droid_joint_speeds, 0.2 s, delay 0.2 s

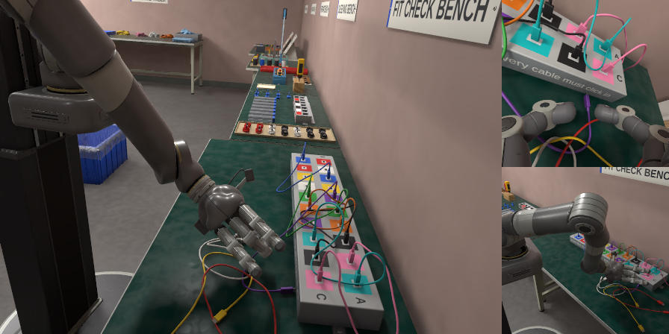R joints 63 66 37 131 9 -64 30, 600 -164 819, 82 -12 -55, 18 -87 46, 23, tips 0 -24 158, 30 125 157, 0 22 160, -30 125 157. Torso joints 786. Base. Camera 689 -799 1280, -20 90 -39, 97 24 6

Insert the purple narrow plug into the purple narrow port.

[0.15, 0.25, 0.04, -0.33, -0.44, 0.47, 0.23, 0.85, 0.000, 0.000, 0.000, 0.000, 0.000, 0.000, 0.000, 0.000, 0.000, 0.000, 0.000, 0.000, 0.000, 0.000, 0.000, 0.00]
